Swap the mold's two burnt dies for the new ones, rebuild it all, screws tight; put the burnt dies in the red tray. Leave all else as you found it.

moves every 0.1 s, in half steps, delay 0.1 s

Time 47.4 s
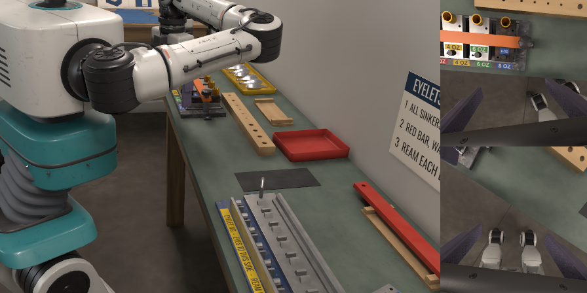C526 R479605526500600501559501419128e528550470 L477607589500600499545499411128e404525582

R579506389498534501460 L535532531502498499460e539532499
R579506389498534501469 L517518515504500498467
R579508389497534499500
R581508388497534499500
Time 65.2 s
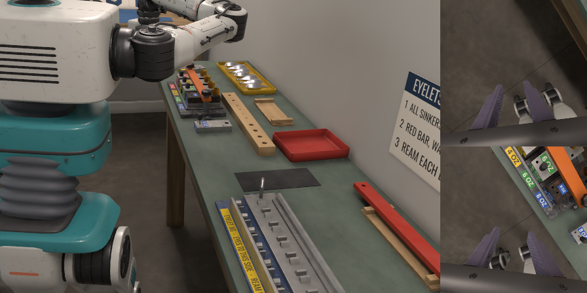C526 R452613590501600500587499450057e513557544 L401613592501600499597499474042e343528549

L502500499 B500500524
R503500501 B500500513
R504500500 L504500500 B502500504
L503500501 B508500500
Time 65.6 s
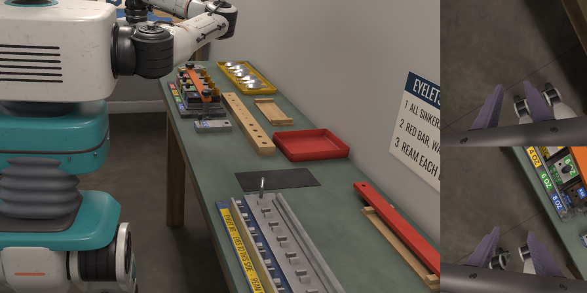C526 R444613592501600500590499456057e506557551 L393613591501600499598499480042e337528543

B518500499
B529500499
B538500500
B547500500
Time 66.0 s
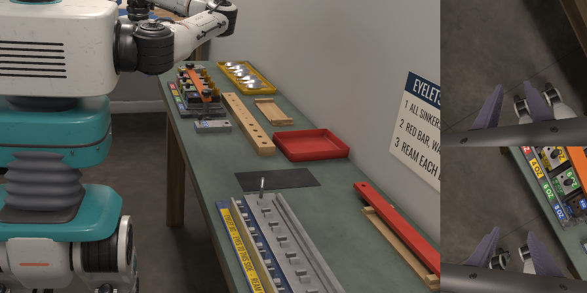C526 R444613601500600500590500456057e506557558 L393613600500600499598500480042e337529551

B554500500
B559500499
B562500499
B565500500
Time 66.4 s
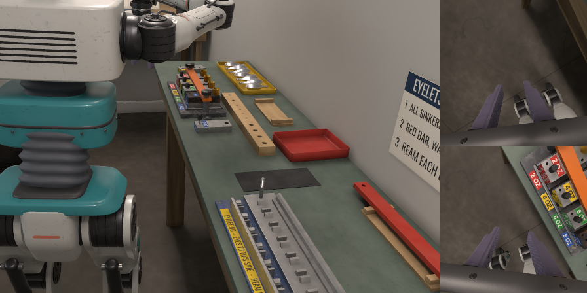C526 R443613626500600500589500455057e505557581 L392613625500600499598500480042e336529574

B565500500
B564500499
B560500499
B555500500
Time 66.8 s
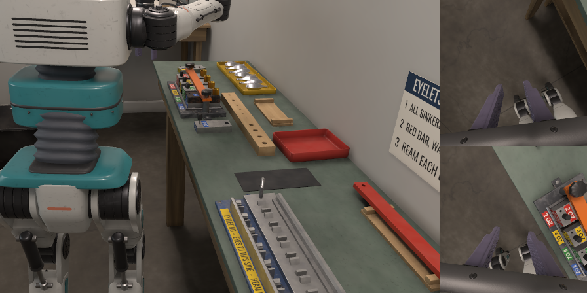C526 R442613655500600500589500455057e503557610 L390613654500600499598499480042e334529603

B549500500
B542500499
B532500499
B522500500
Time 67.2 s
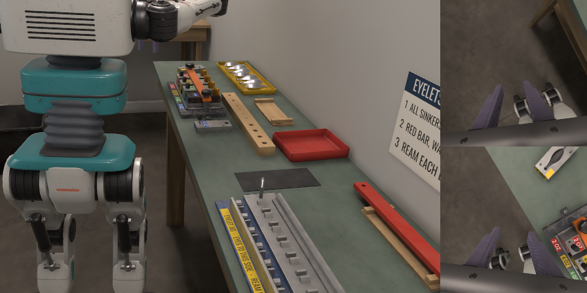C526 R441613676500600500589500455057e502557633 L389613675500600499598499480042e333529626

B512500500
B504500498
B500500493
B499500484
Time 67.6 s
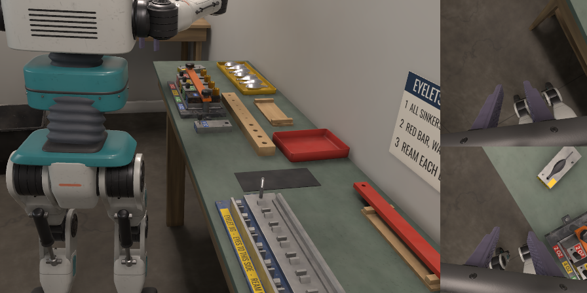C526 R441613680500600500589500455057e502557639 L389613680500600499598499479042e333529633

R500500500 B500500474
L503500501 B500500465
R502500499 B500500457
B501500450
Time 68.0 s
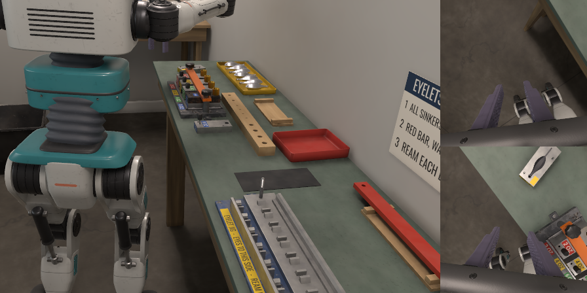C526 R452613676500600500585500447057e508557631 L401613680500600499596499471042e339529638

R502500499 L502500499 B501500443
B500500437
R502500499 B500500432
B500500428
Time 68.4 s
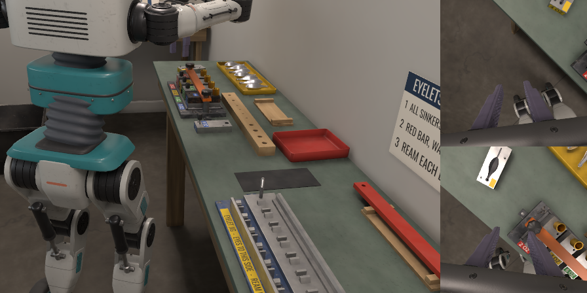C526 R474613666500600500574500432057e520557612 L424613679500600499589500454042e355529648

B500500424
B500500422
B500500421
B500500421
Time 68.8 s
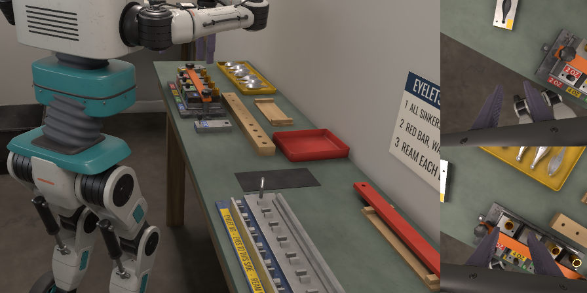C526 R498613647500600500555500417057e530557584 L453613671500600499575500434042e378529658

B500500422
B500500424
B500500427
B500500431
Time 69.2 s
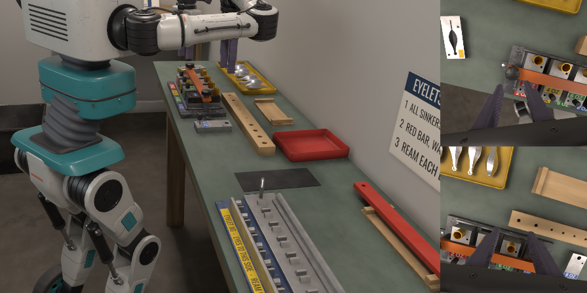C526 R518613622500600500534500406057e534557553 L480613657499600499557500418042e404529661

B500500437
B500500443
B500500449
B500500456
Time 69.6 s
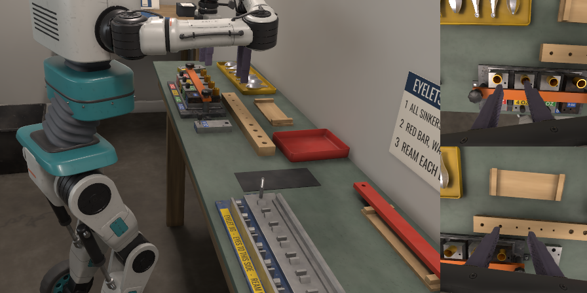C526 R528613599500600500515500401057e531557528 L498613641499600499540500408042e425529660

B500500464
B500500473
R499500503 B500500482
L499500503 B500500492
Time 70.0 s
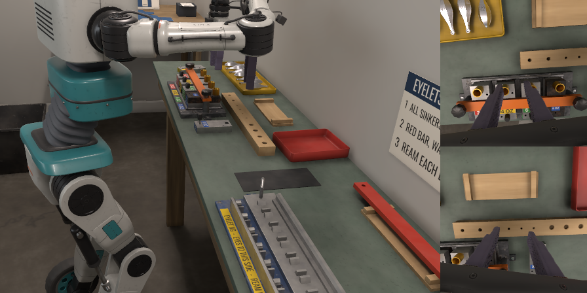C526 R532613586500600500505500400057e527557513 L506613631499600499531500405042e437529657

R499500503
hold
hold
hold
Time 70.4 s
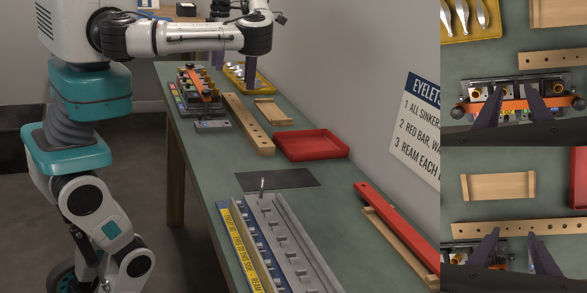C526 R532613586500600500504500400057e526557512 L507613631499600499530500405042e438529656

L488500514500536500500
L477500529500576500500
L470500536500596500500
R494500502 L470500536500604500500
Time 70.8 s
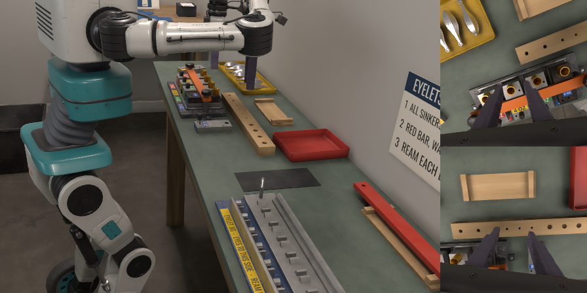C526 R532613586500600500504500400057e526557512 L503613635499600500493500400042e436530660

R468500518500508500500 L469500539500608500500e466512538
R439500536500516500500 L469502539500608500500e465512536
R414502553500524500500 L469500539500608500500e466516534
R403508558500530500500 L470500536500610500500e467518531
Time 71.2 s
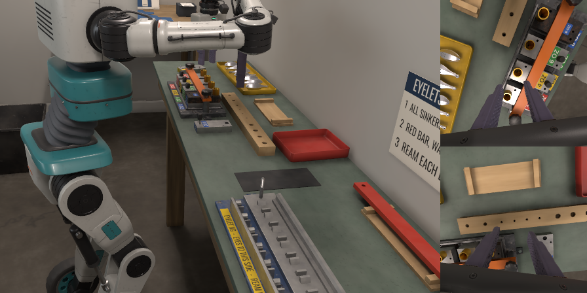C526 R523613592500600500496500400057e526557516 L497613643500600500422500438042e428533669

R422514546500520500500 L473500533500610500500e468518528
R450518530 L476502530501608502500e473518524
R478514514 L478502526501608502500e476518521
L481500523500608500500e477514518
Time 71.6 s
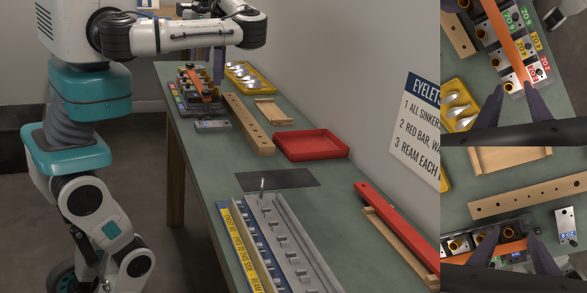C526 R508616600501600499484500401057e524557528 L491613650500600500401500517042e421537676

R499500498 L481500523500606500500
L480502524500596500500
R500500500 L474506530501558502500
L469508535501520502500
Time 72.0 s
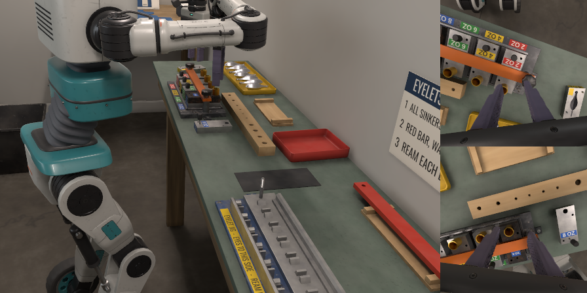C526 R508616600500600500484500401057e524557528 L486613656501600500439500579042e416541680

L481506523
L494502507
L500500500
hold
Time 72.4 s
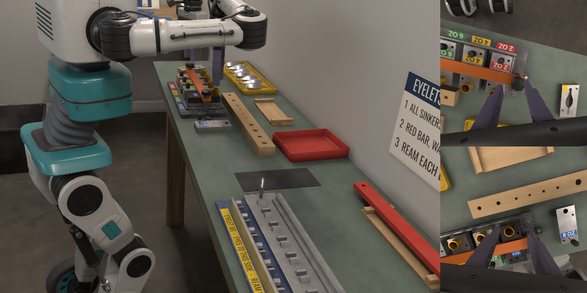C526 R508616600500600500484500401057e524557528 L483614660500600500442500581042e411542682

R499502503
R498512510
R495524515
R496534512
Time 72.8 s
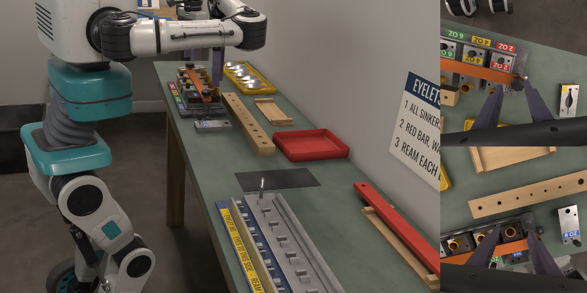C526 R507618602500600500484500401057e524558529 L483614660500600500442500581042e411542682

R498540505
R498536501
R500526500
R500514500
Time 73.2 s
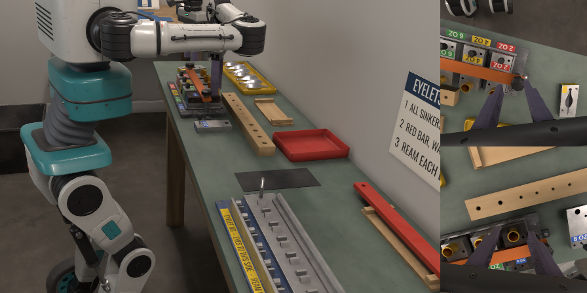C526 R507626603500600500484500401057e524562530 L483614660500600500442500581042e411542682

R500506500
hold
hold
R500498500501500502460
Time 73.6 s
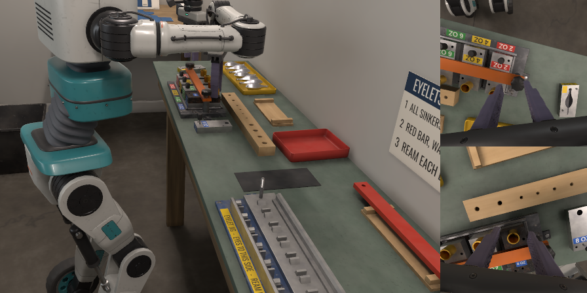C526 R507627603500600500484500401057e524563530 L483614660500600500442500581042e411542682

R500498500501500502460
R500500500500500500460
R500500500500500500460
R500500500500500500466
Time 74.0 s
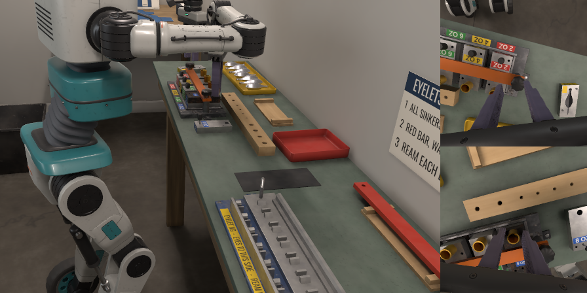C526 R507627603500600500484500401023e524563530 L483614660500600500442500581042e411542682

hold
hold
hold
R500500500500494500500
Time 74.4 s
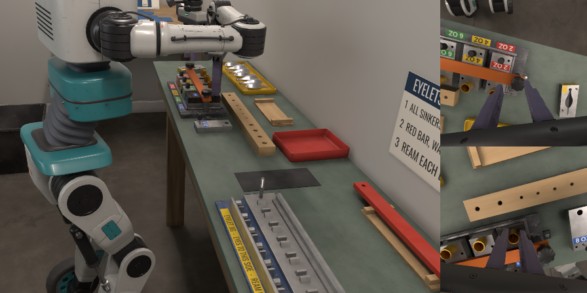C526 R507627603500600500484500401021e524563530 L483614660500600500442500581042e411542682

R500498500500470500500
R500498500500444500500
R500496500500430500500
R500492500500428500500
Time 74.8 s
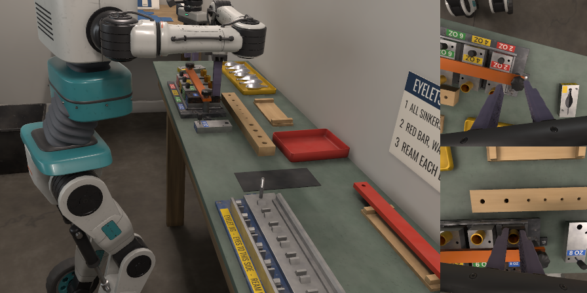C526 R507627603499600500513500401021e524563530 L483614660500600500442500581042e411542682

R500480500502432499500
R500468500500440500500
R500446500500466500500
R499432498
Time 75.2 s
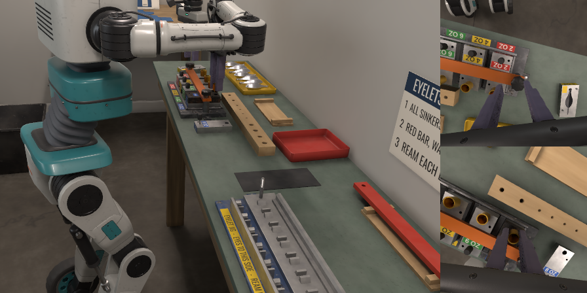C526 R507621603499600500557500418021e524561530 L483614660500600500442500581042e411542682

R504444483499504498500
R510464466498518501500
R513480449498554501500
R516488435500590500500
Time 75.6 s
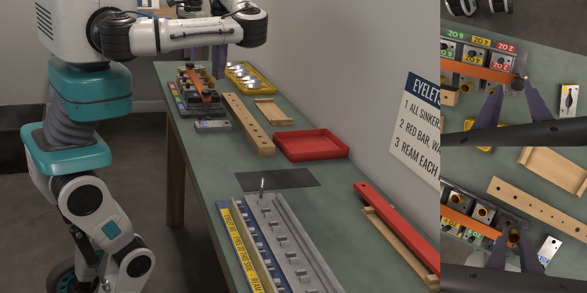C526 R508610598500600500548500413021e525556527 L483614660500600500442500581042e411542682

R517494428500602500500e508490421
R519498425500600500500
R519504425498604501500
R516514428499606503500
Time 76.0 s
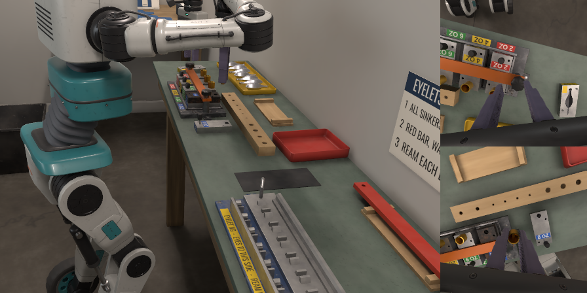C526 R512609582501600501474501403021e526554510 L483614660500600500442500581042e411542682

R515524437498596501500
R514536446498578501500
R510556457500544500500
R508574466
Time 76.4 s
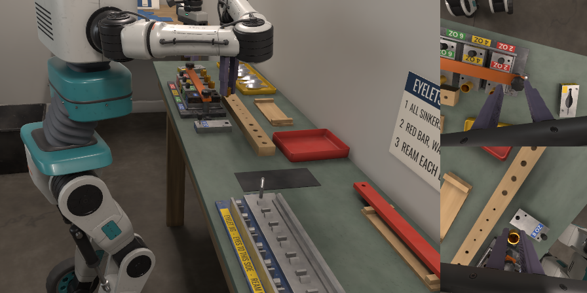C526 R516616568500600500420500440021e525557495 L483614660500600500442500581042e411542682

R505576481e495526478
R501566493500500500500
R500538500
R500512500
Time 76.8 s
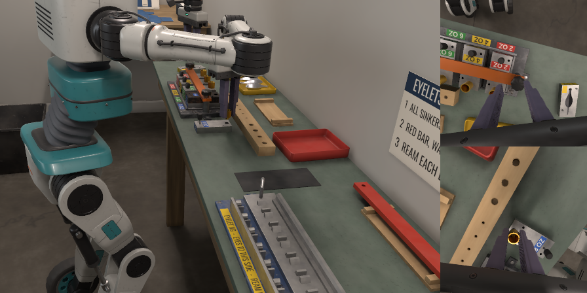C526 R516632565500600500419500441021e524563490 L483614660500600500442500581042e411542682

hold
hold
R500508500
R501516502
R499518503
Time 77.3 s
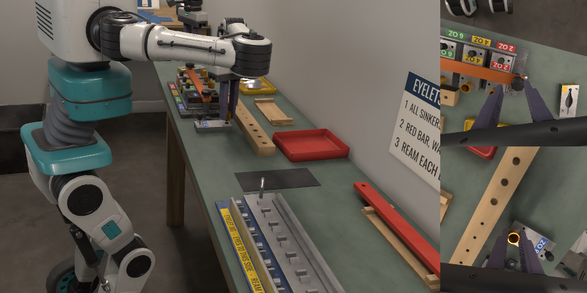C526 R516633565500600500419500441021e524564490 L483614660500600500442500581042e411542682

R498516501
R500516500
R502514499500504500500
R502514499500524500500
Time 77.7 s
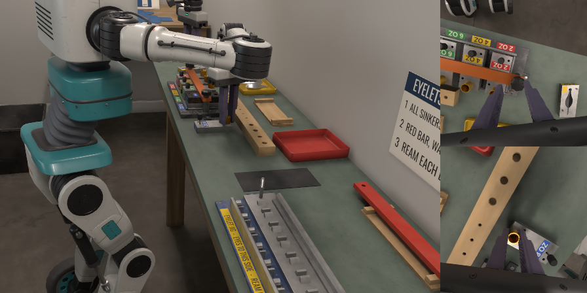C526 R516636565500600500419500441021e524565490 L483614660500600500442500581042e411542682

R502516499500548500500
R500516500500560500500
R499516498500564500500
R499516498500564500500
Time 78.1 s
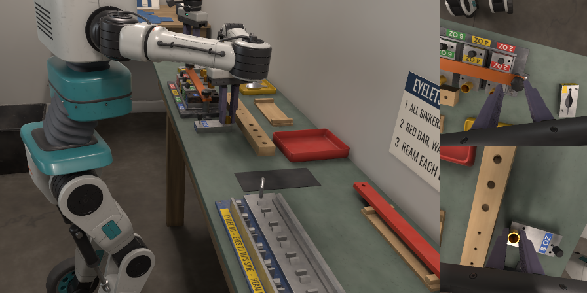C526 R516636565500600500405500468021e524566490 L482614660500600500442500581042e411542682

R499514498500562500500e500498500
R499510498500546500500e500496500
R499506498500528500500
R499504498500514500500
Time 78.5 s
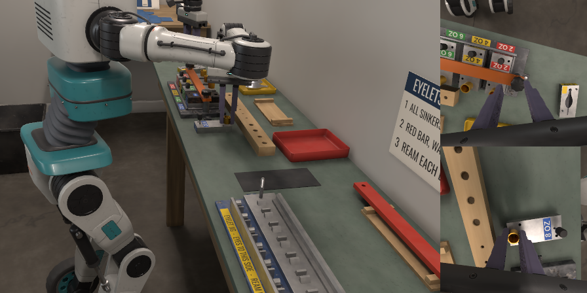C526 R516636565500600500400500509021e524565490 L482614660500600500442500581042e411542682

hold
hold
R500500500500500500500
hold
hold
hold
R500500500500500500522
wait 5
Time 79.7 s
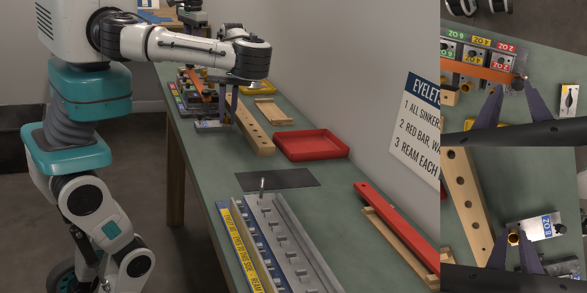C526 R516636565501600500401501515021e524565490 L483614660500600500442500581042e411542682

hold
hold
hold
hold
R500490500
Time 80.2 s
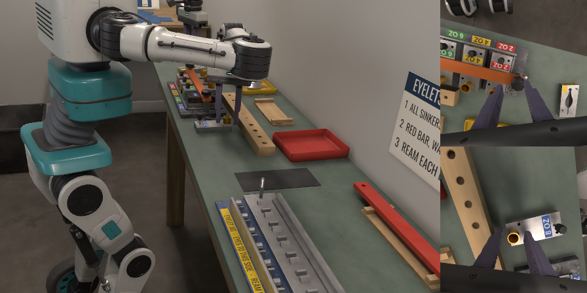C526 R516636565501600500401501515043e524565490 L483614660500600500442500581042e411542682

R500464500
R498438501
R494420507
R489418515498510501500
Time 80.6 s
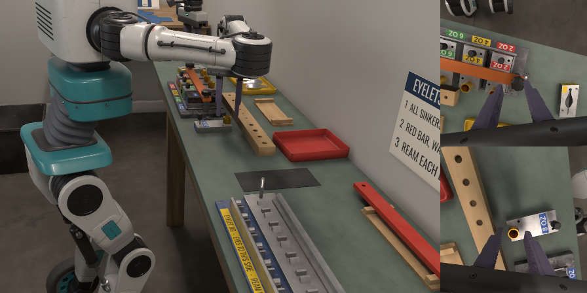C526 R516628565501600500401501515043e524562490 L483614660500600500442500581042e411542682

R484432524499530503500
R478450531500552500500
R475468534500576500500e504472542
R476482536500588500500e504474540
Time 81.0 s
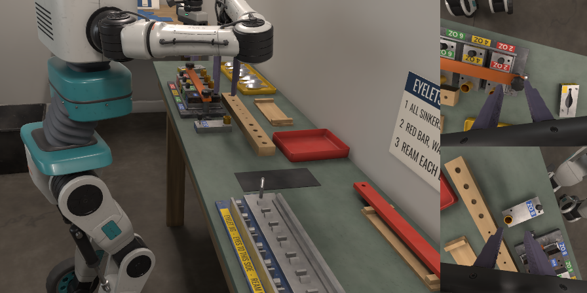C526 R513613570500600500407500536043e525556496 L483614660500600500442500581042e411542682

R475492534500582500500
R475498534500578500500
R474500537500586500500
R474502537500594500500
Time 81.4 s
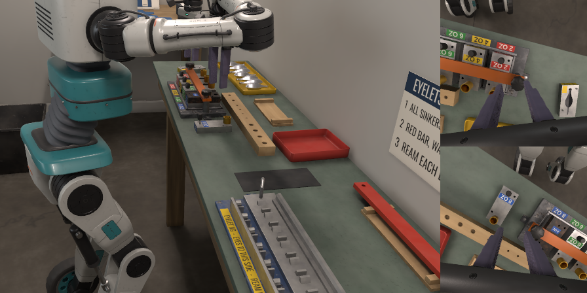C526 R507610577500600500447501585043e526552505 L483614660500600500442500581042e411542682

R475504534500594500500
R478508531502576499500
R479516528502540499500
R483518522
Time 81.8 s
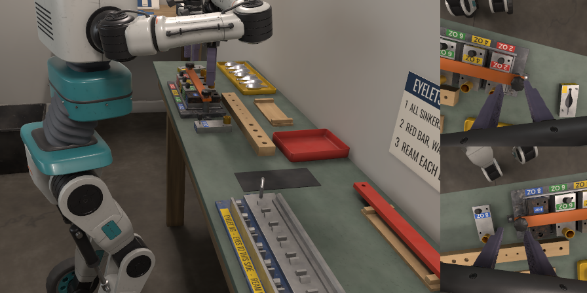C526 R502611585500600499510500599043e525550514 L483614660500600500442500581042e411542682

R492512512
hold
hold
R500520500501500502500 L495518509
